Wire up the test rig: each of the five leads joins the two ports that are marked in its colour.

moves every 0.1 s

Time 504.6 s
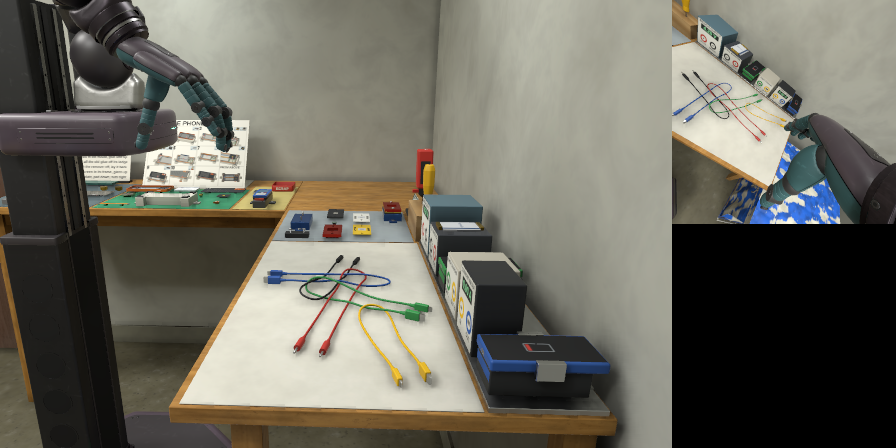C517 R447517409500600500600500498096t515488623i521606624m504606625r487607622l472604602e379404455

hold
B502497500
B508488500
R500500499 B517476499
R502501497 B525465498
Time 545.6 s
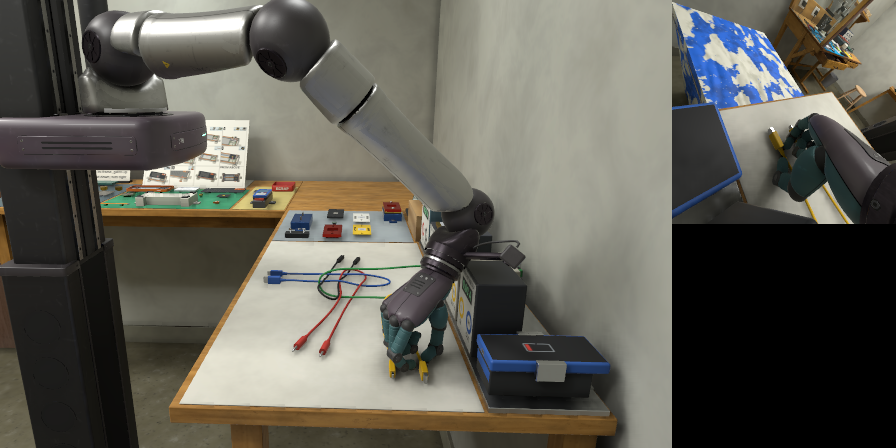C517 R529595393503600496418500443005t517532606i518562608m507544575r490540566l478539559e485485401

hold
Rt500505500i500495500
hold
Ri501495500
Ri501495500
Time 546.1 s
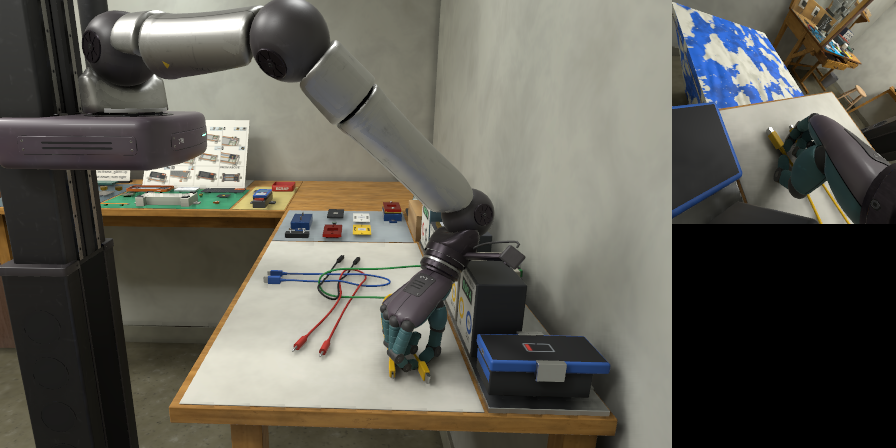C517 R529595393503600496418500443000t517537606i519557608m507544575r490540566l478539559e485485401

Rt500501500i500499499
Rt500497500i500499499
Rt501501499i501496498m500500499r500500499l500500499
Rt501504497i501494497m500500497r500500497l501500497
Rt501506497i501493497
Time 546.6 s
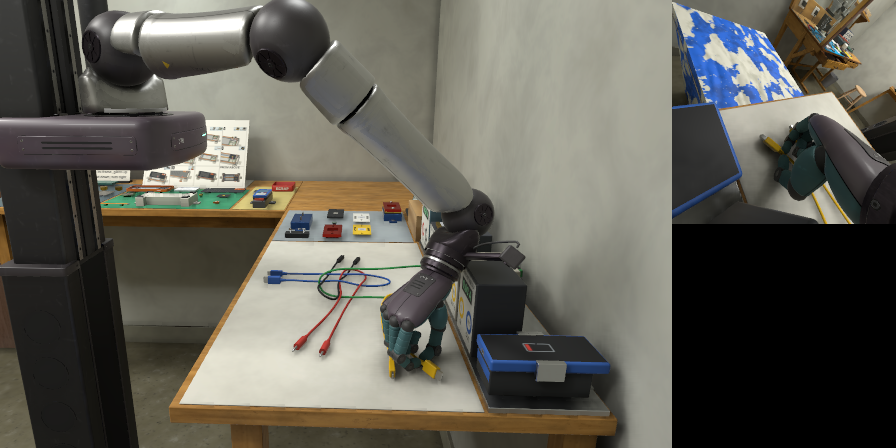C517 R529595393503600496418500443000t518537606i519554607m507544573r490540565l479539558e485485401

Rt500503499i500497499m500500497r500500497l501501497
R499498500m500500497r500500497
R499495500t500503499i500497499m500500497l500500498
R499491500i501496498m500500497r500500497l500500498
R499486501t501504498m500500497l500500498
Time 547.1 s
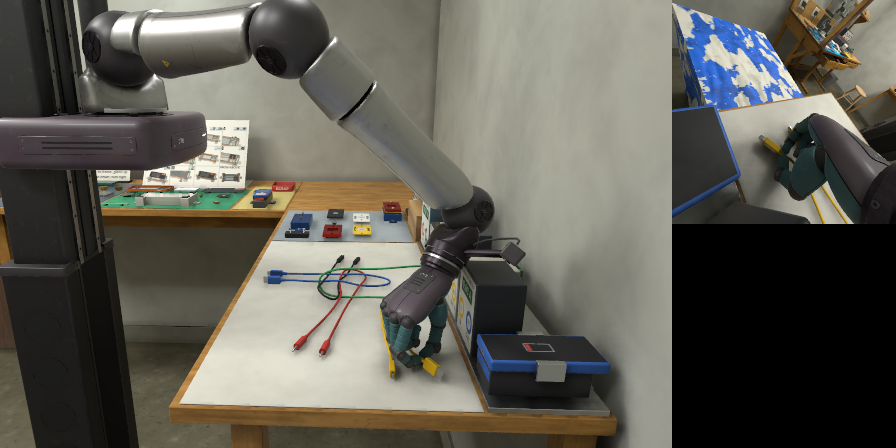C517 R529594393503600496418500443000t518537606i519553607m507544568r491540560l479540554e485484401

R499482500m500500497r500500497l500501498
R499478500t501505498i501495498m500500497l500501498
R499481500m500500497r499501498
Rl500501499
R499495501t500506497i500495497m500501498l500501499
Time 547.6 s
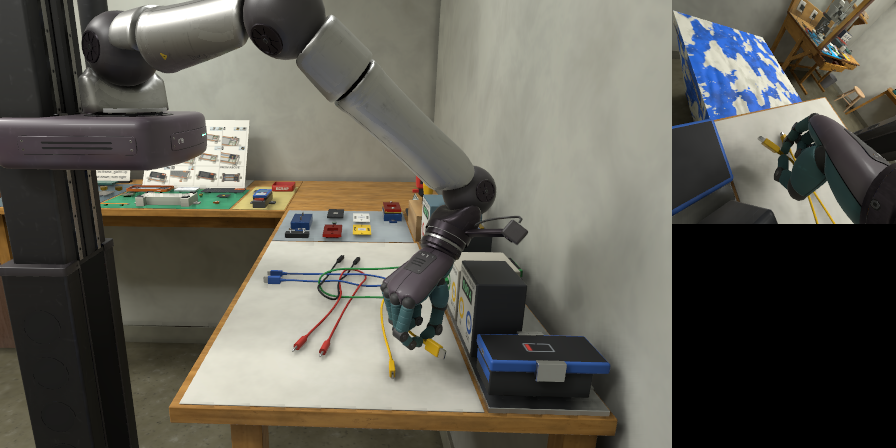C517 R529587393503600496418500443000t518537606i520552607m507544564r490541557l478541552e483478399

Rr500501499
hold
Ri501494497r500502499
Rt501507497
R498500503500495498500
R497502506502490497500
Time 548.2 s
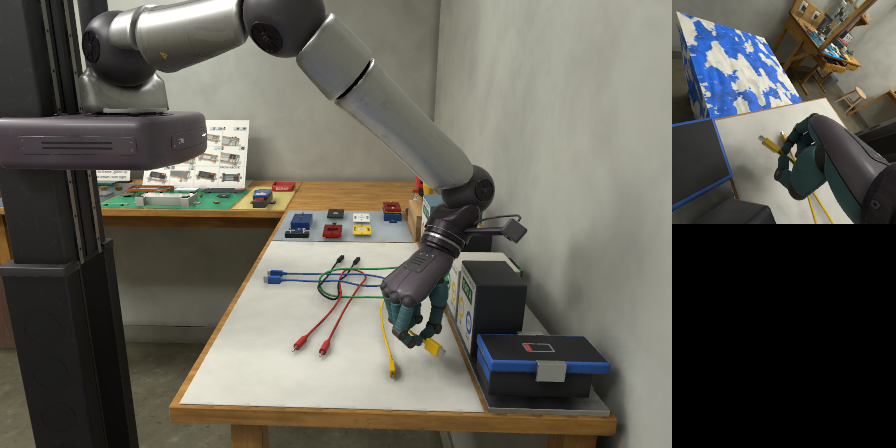C517 R529587394504600496419501441000t518537606i519552607m507545563r490543556l478542551e483478399

R496503508503483496500
R496503508505478495500
R497504508506473494500
R497504508508469494500
R497506507508469495500
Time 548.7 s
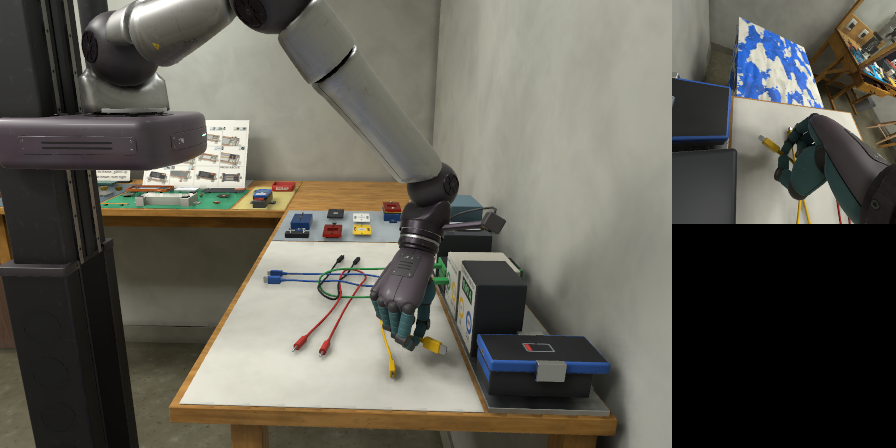C517 R528589397511599508447513416000t518537606i519552607m507545563r490543556l478542551e480471395

R497507506508471495500
R498508504507476496500
R499509502506481497500
R499510501504488499500
R499510500
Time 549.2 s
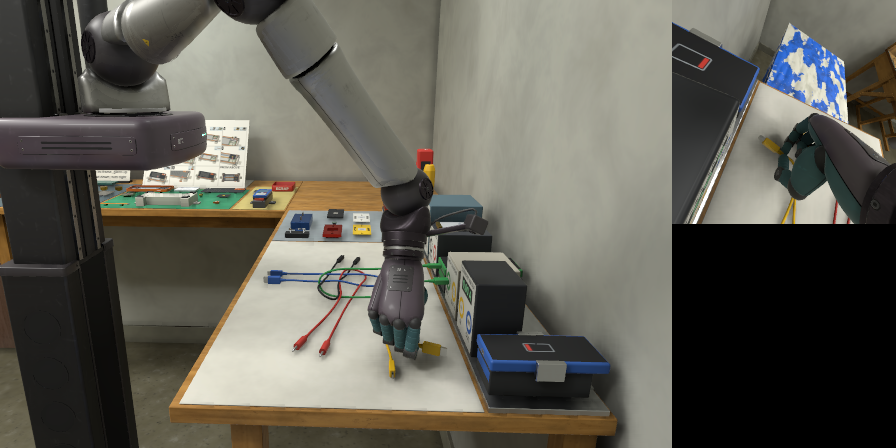C517 R528593399511597520475522406000t518537606i519552608m507545563r490543556l478542551e475469391

R499507500500498500500t501504498i501497498m500500502r500499502l500499501
R499503500t500499499i499504499m499499507r500499504l501499503
Rt500495500i499509500m499500507r500498508l501497506
Ri499509500m500499505r500499505l501498507
Rt500496501m500500502
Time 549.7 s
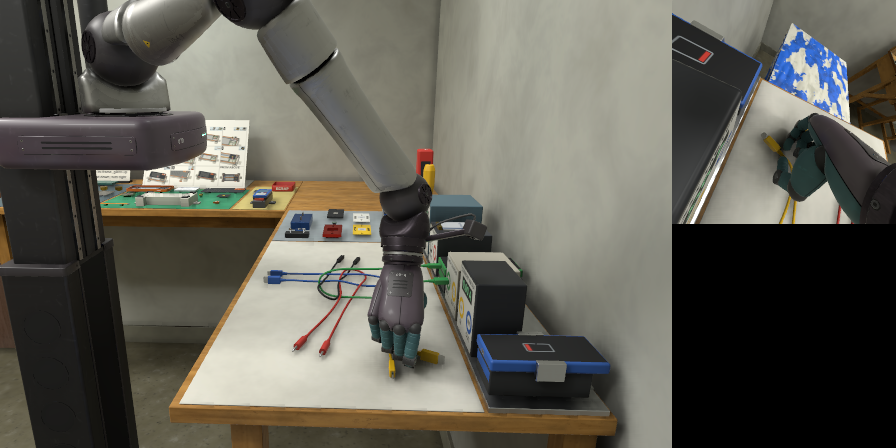C517 R528594399511597520476522406004t518533606i518561607m506544570r490541563l479539558e476470391

Rm500500502r500500502l500500502
R499496500497500500500m500500502l500500501
R498492501494501501500i500499500m500500502r500500502
R497490502487503504500m500500502
R497489503481504505500m500500502r500499501
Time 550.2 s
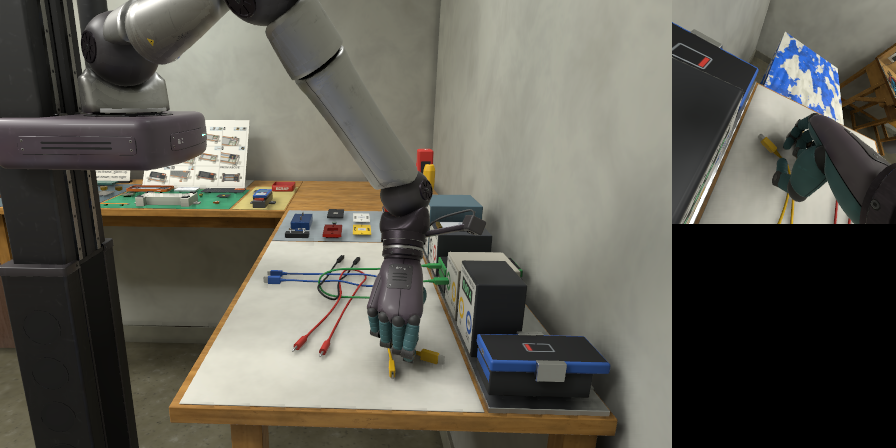C517 R527592399509599510473512404006t518532607i518562608m506544573r490541565l479539559e478469394

R496491503478505507500
R497492502478505506500m500500501e524510533
R497495501485503505500e516511522
hold
R498499500497501501500
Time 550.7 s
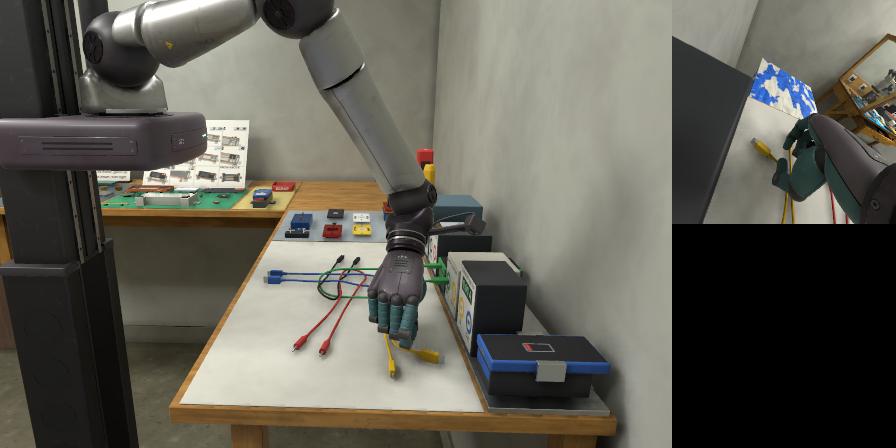C517 R526590398501599487469488406006t518532607i518562607m506544574r490540566l479539559e486472405

R499499500499500500500
hold
hold
R501500500499506501500
R502501501498511501500
R504504501497515502500
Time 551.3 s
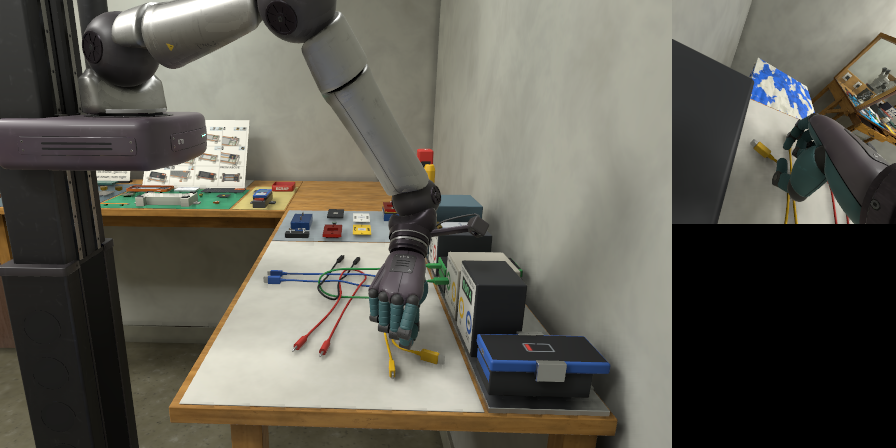C517 R527590398500599485464486408006t518532607i518562607m506544574r490540566l479539559e487473406

R504507501497515501500
R503509500498511501500
R502510500
R501509499
R500507499
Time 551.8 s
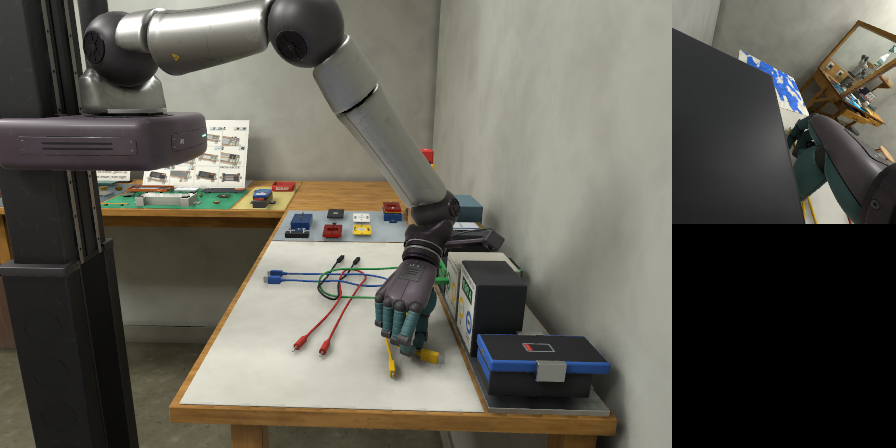C517 R528594398496598483451483414006t518532607i518562607m506544574r490540566l479539559e489481409

R500505500
R500503500
hold
hold
Rt500505500i500495500
hold
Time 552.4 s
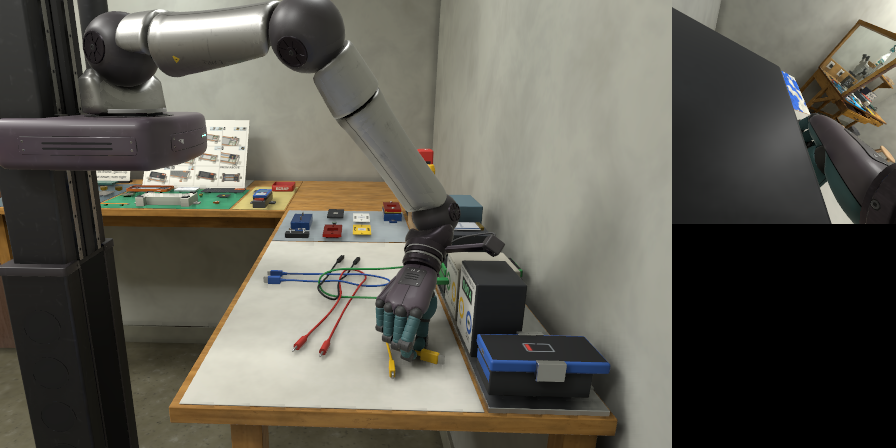C517 R528595398496598483451483414004t517533606i518560608m506544574r490540566l479539559e490482409

Ri500495500
Ri500495500
Rt500501500i500495500
Rt500501500i500499500
Rt501501498i501497498
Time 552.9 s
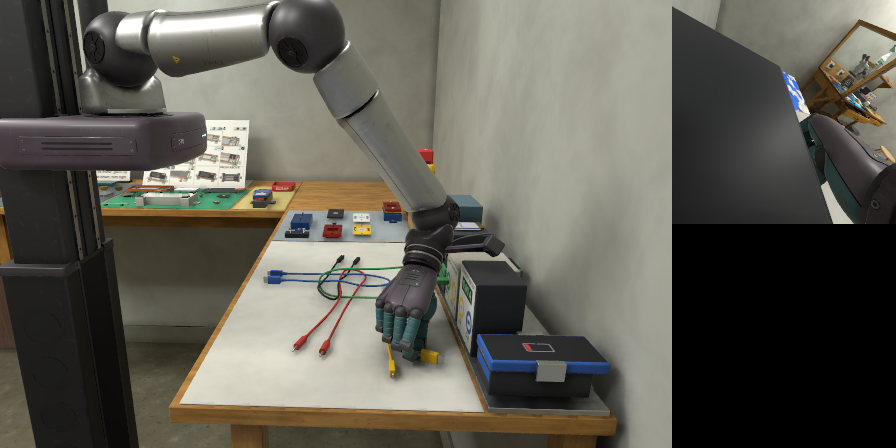C517 R528595398496598483451483414000t517537607i519555608m506544574r490540566l479539559e490482409

Rt501506496i502492496m500500497r500500497l500500498
R499499500t501509495i502490494l501500497
R499497500i501491495m500500497r500500497
R499494500m500500497r500500497l501501497
R499489500m500500497r500500497
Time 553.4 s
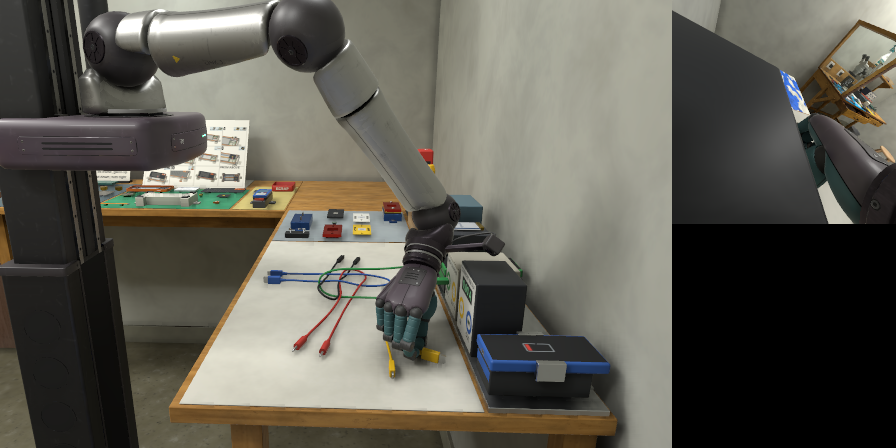C517 R528595398496598483451483414000t518538606i519553607m506544570r490540562l479539556e489481409

R499484500m500500497r500500497l500500498
R499479500i502491495m500500497r500500497l500500498
R499478500
R499483500m500500497r500501498l500501498
hold
